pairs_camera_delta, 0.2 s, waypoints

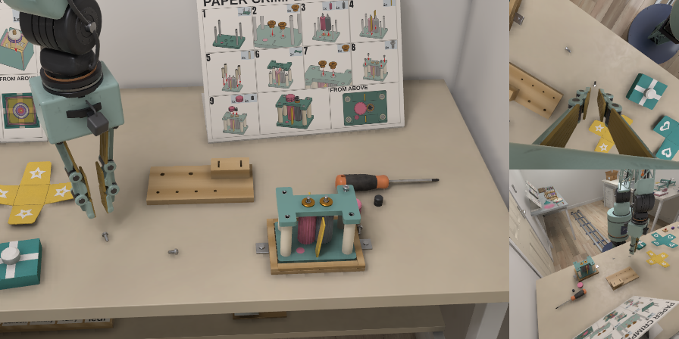R -271 52 1188, 0 78 63, -89 29 -35, 20. Base. Camera 869, 0 -77 -63

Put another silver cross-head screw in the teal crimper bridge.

position x=+0 y=+15 z=+12 rotation rx=+0.0 ry=-0.1 rz=+0.1 | base forward=+0 left=+0 turn_left=+0.0
